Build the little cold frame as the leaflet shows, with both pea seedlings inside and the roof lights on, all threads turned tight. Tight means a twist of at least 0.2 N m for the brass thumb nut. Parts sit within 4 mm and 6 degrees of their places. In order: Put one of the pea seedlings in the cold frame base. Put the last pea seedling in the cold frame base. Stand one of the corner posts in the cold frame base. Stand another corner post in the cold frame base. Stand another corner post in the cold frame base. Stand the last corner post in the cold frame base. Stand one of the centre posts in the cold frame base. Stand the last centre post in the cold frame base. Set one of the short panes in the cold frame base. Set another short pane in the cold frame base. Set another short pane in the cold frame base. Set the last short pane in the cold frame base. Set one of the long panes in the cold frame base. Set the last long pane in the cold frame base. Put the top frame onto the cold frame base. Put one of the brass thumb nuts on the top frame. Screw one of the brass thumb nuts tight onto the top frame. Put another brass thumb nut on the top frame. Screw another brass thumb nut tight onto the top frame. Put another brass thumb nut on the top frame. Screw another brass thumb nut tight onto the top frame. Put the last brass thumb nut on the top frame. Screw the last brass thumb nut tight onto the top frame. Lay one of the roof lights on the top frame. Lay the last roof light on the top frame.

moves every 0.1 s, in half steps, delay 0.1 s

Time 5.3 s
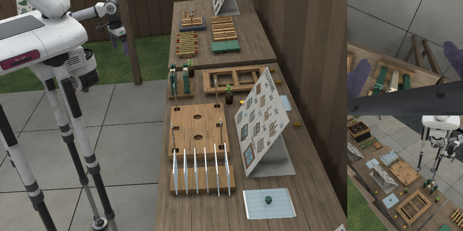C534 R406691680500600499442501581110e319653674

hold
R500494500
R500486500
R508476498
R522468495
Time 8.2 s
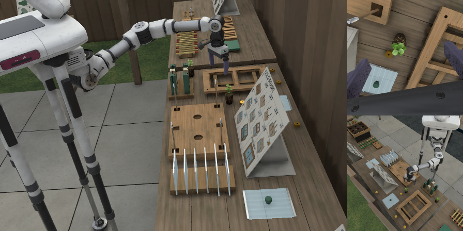C534 R531718650499600500451500587110e443667665

R548572493500502498500
R526564499
R510546502
R502526502
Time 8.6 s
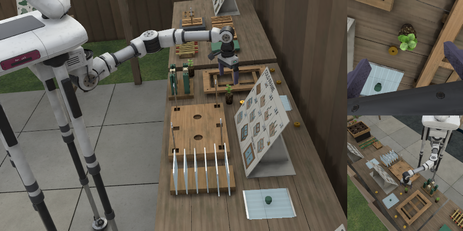C534 R538732649499600500452500588110e449675660

R500510502
hold
hold
R500502500500500500460
R500508504
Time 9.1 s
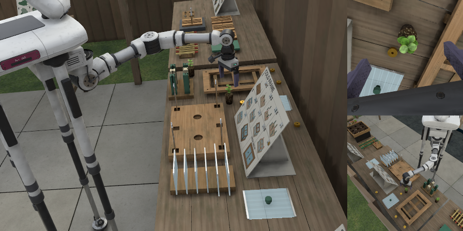C534 R538733649500600500452500588110e448675660

R498516506
R498532506
R498548504
R500560504
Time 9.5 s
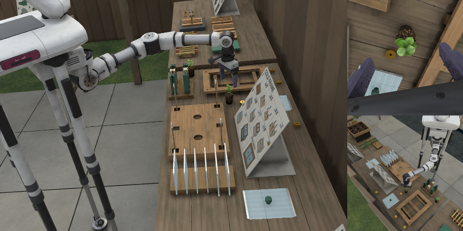C534 R538738650500600500452500588082e448678661

R500566502
R500562500
R500556498
R500544500
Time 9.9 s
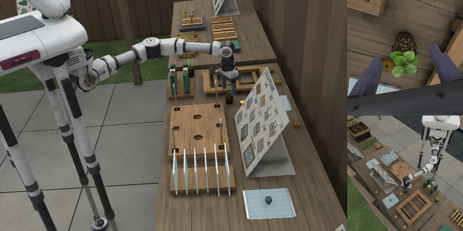C534 R537751650500600500452500588070e449685661

R500534500
R500520500
R500510500
hold
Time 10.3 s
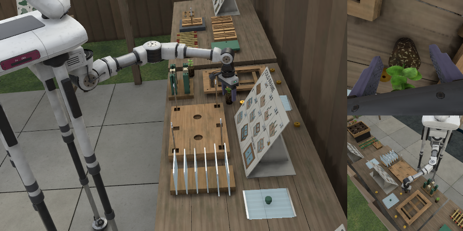C534 R537758650500600500452500588070e449688661

hold
hold
R500500500500500500496
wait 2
R500500500500500502496
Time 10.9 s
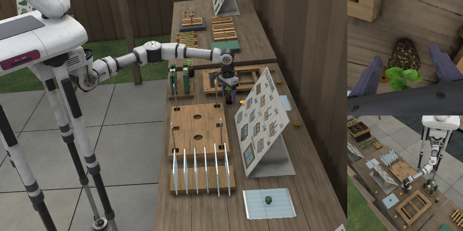C534 R537758650500600500452500588066e449688661

hold
R500500498500500500496
R500500500
R500500502500500500496
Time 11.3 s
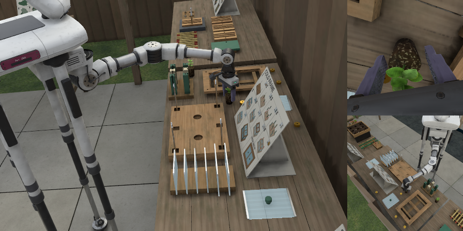C534 R537758650499600500452500588058e449688660

hold
R500500498500500500496
hold
R500500500500500500496
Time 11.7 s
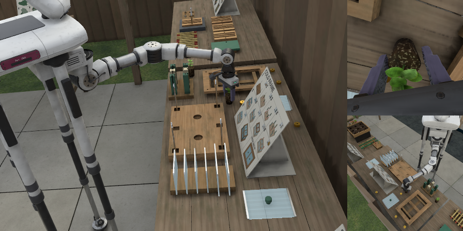C534 R537758650499600500452500588050e449688660

hold
R500500500500500500496
hold
R500500500500500500496
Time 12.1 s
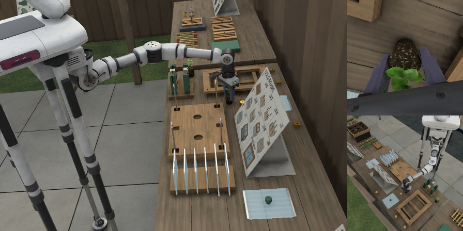C534 R537758650499600500452499588042e449688660

hold
R500500500500500500496
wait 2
R500490500
R500478500
R500454496
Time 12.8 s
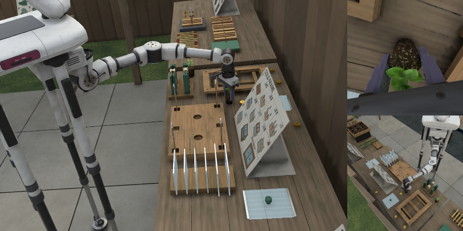C534 R537757650499600500452499588041e449687660

R498436490
R497424472
R495428452
R492448426
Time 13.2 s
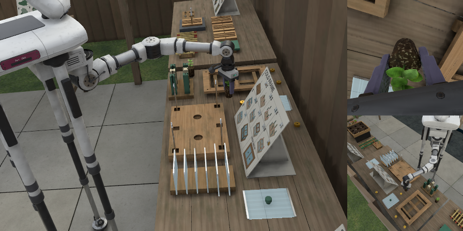C534 R537741644499600500452500588041e449679660

R488468408
R479478397
R473478395
R467480395
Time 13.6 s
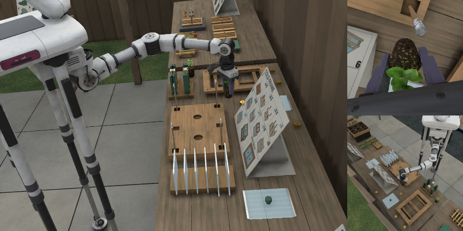C534 R534736626499600501452499588041e450675658

R461478397
R453478401
R447478403
R440478408498500500500
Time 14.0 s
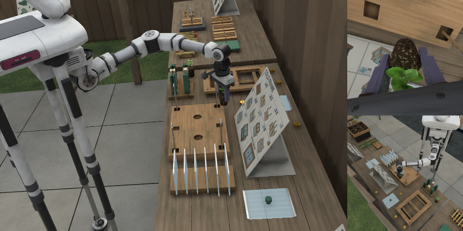C534 R525731605500600501452499588041e451671655

R434478410
R430480416
R426480420
R424480428
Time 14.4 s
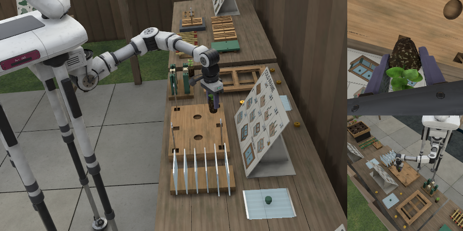C534 R511727586500600500452500588041e451666653

R426484438
R437500450
R451518461
R471534477
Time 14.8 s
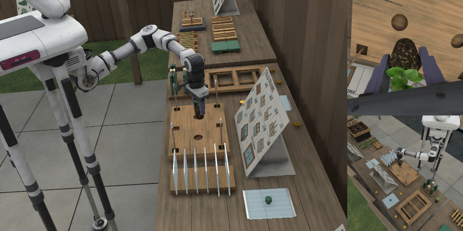C534 R496725573500600500452500588041e451664651

R488540490
R496530498
R498516500
hold
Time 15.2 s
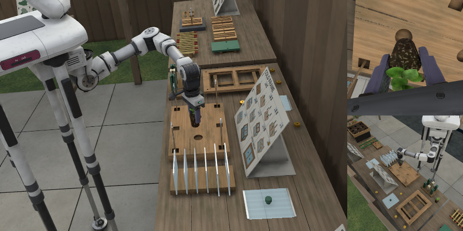C534 R493732571500600500452500588041e452667651

hold
hold
R508502498
R512508498
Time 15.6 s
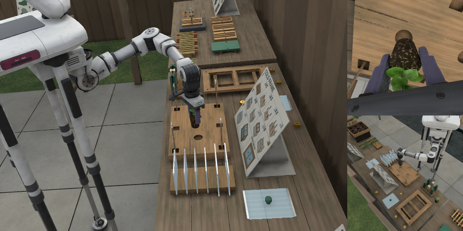C534 R494732571500600500452500588041e452667651

R510524498
R506540500500500498500
R502552500
R500554500
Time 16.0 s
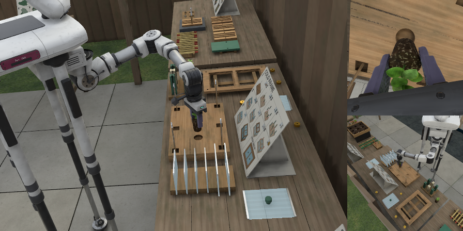C534 R495740571501600500452500588041e453671650

R500548500
R500538500
R500528500
R500522500
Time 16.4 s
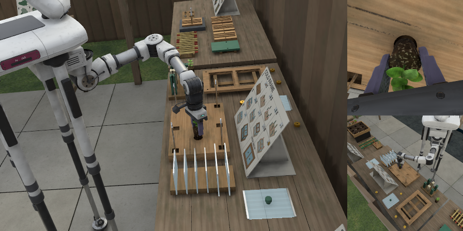C534 R495749571501600500452500588041e454675650

R500516500
R500510500
hold
hold
R500506500500500502529
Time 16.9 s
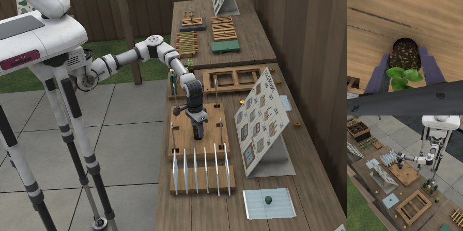C534 R495751571501600500452500588041e454676650

hold
hold
hold
hold
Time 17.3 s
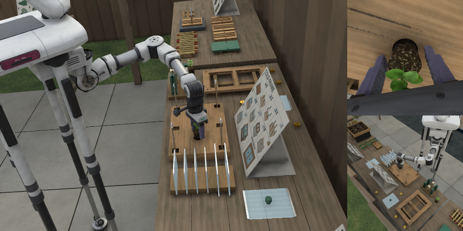C534 R495752571500600500452500588070e455677650

hold
hold
hold
R500490500
R500476500
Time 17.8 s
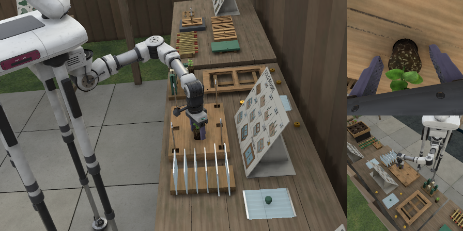C534 R495751571500600500452500588070e454677650

R500454500
R498434500
R498416504
R498408514500498500500
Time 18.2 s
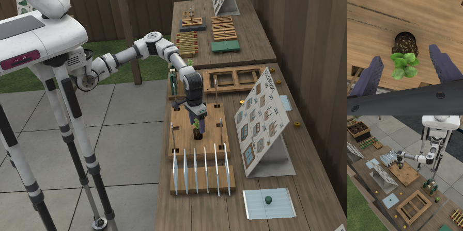C534 R495737571500600500452500588070e453670651

R499420538500492500500
R500442566500488500500
R498470590500484500500
R497490604500482500500
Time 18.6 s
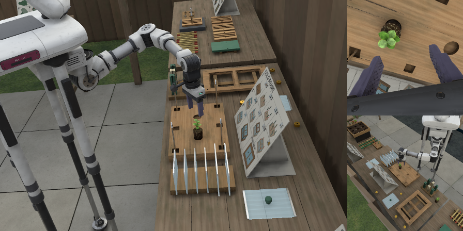C534 R495724584501600500445500584070e446663660

R497502610500480500500
R497504612500478500500
R499502612502478502500
R497502612502480502500
